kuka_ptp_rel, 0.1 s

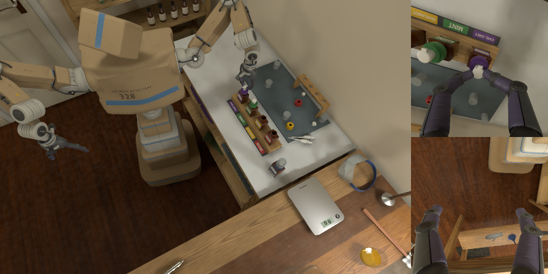R joints -14 140 24 126 -58 37 65, 301 -363 185, 0 0 -100, 0 100 0, 126, tips 0 -74 146, 0 74 147. L joints 40 136 -37 133 -72 31 141, 130 523 166, 0 1 -100, -85 -53 -1, 13, tips 0 13 145, 0 -16 146. Torso joints 476. Base. Camera 823 144 1145, -42 10 -90, 25 97 -1

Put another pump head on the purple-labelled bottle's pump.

L: PTP_REL {A1 0.10, A2 -0.20, A3 -0.32, A4 0.13, A5 0.10, A6 -0.36, A7 0.10}
L: GRIP(0.2)
